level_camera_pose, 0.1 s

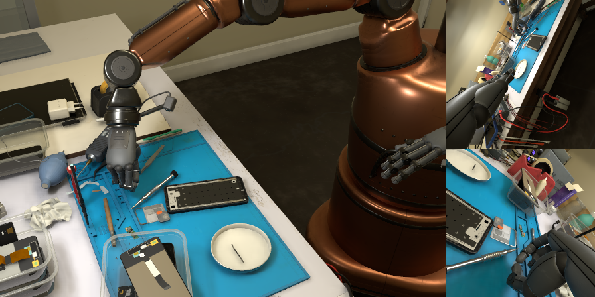R -165 624 672, 9 100 -3, -10 -3 -99, 0, tips 15 31 91, 15 47 92, 6 37 57, -9 35 50. L 342 532 595, -8 99 -14, 98 10 18, 24, tips 46 -87 62, 22 -120 81, 4 -128 85, -15 -121 82. Camera 1399, 0 62 78, 100 0 0
R459656418509600497490497401000t500500500i500500500m500500500r500500500 L586633399492599486598510518024t500500500i500500500m500500500r500500500

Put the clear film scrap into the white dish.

R460656417t500503499i500496498 L586633399492599487598510518024t501500499
